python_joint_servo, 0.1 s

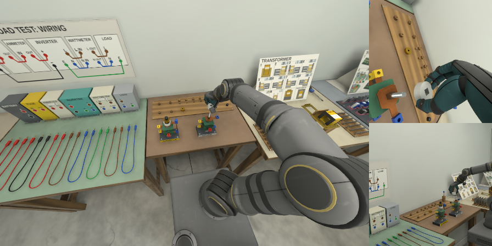R joints -37 -21 -43 124 -14 33 -26, 435 -67 178, 10 -25 -96, 93 35 0, 29, tips 13 18 104, 20 61 105, 5 60 105. Torso joints 476. Base. Head -10 52. Camera 13 146 613, 61 -11 -79, -17 -99 0
arm.servo_j([-0.644, -0.375, -0.753, 2.160, -0.247, 0.577, -0.459])
arm.gripper.move(0.029)
arm.move_thumb(0.013, 0.018, 0.104)
arm.move_index(0.020, 0.061, 0.105)
arm.move_middle(0.005, 0.060, 0.105)
torso.move(0.476)
base.move(0.000, 0.000, 0.000)
head.move(-0.173, 0.909)

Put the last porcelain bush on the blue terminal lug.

arm.servo_j([-0.544, -0.490, -0.609, 2.254, -0.335, 0.615, -0.366])
arm.gripper.move(0.015)
arm.move_thumb(0.013, 0.029, 0.102)
arm.move_index(0.019, 0.055, 0.104)
arm.move_middle(0.005, 0.055, 0.104)
